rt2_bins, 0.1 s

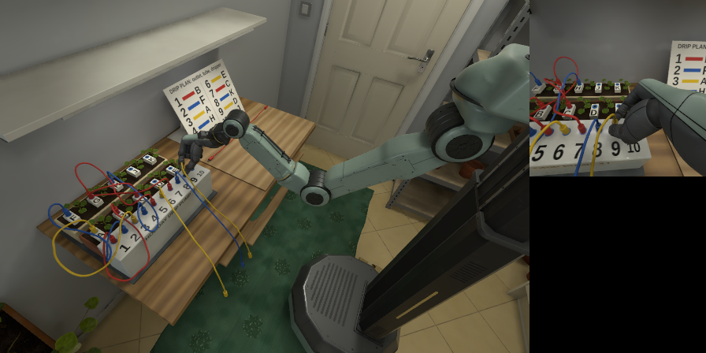R 779 210 970, 14 51 -85, 94 -34 -5, 1, tips 20 42 149, 21 70 150, 8 54 76, -14 52 67. Base. Camera 281 674 1613, 27 -64 -72, -88 -46 9

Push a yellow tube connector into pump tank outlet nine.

0 128 129 128 128 128 128 255 128 128 128 128 128 128 128 128 128 128 128 129 128 128 128
